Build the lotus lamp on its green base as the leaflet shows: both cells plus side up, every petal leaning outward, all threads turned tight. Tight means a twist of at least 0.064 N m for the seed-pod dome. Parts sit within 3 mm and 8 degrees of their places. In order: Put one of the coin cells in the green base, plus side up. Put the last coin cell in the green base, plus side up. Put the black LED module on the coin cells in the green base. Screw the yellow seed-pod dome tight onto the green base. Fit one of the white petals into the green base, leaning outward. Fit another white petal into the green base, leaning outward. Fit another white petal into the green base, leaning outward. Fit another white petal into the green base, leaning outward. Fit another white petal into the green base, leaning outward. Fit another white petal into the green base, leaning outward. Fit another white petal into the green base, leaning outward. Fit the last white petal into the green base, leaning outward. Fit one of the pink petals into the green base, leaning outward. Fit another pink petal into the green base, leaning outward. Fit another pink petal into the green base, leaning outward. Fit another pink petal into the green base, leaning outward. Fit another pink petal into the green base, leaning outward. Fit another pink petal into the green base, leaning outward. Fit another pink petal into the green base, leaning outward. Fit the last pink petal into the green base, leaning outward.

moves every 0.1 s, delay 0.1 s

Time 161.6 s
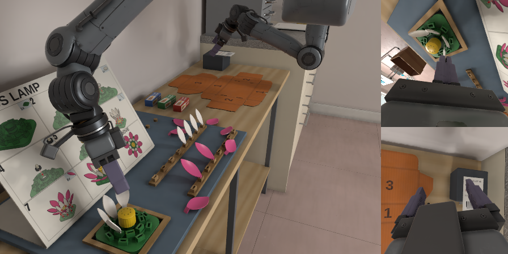C528 R526603641452579539520467592094e621594576 L464612383532594492467520592002e498498407

hold
hold
hold
L501502500
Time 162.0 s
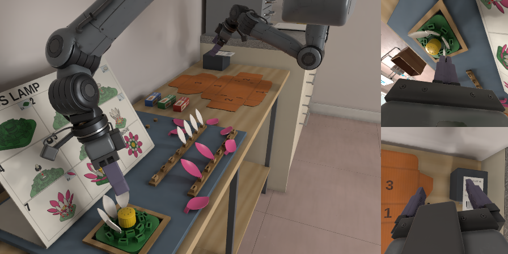C528 R526603641452579539520467592094e621594576 L464612383532594492467520592002e498498407

L501503500501499500500
L501504500
L500505500
L500505500
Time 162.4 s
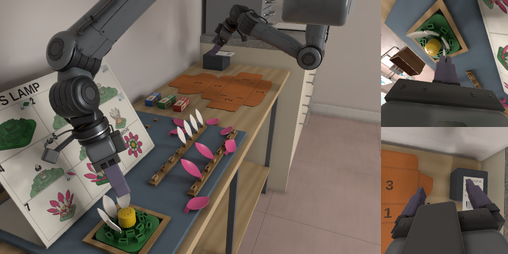C528 R526603641452579539520467592094e621594576 L464614383532594493466519592002e498499407

L500506500
L500505500
L500503500
hold
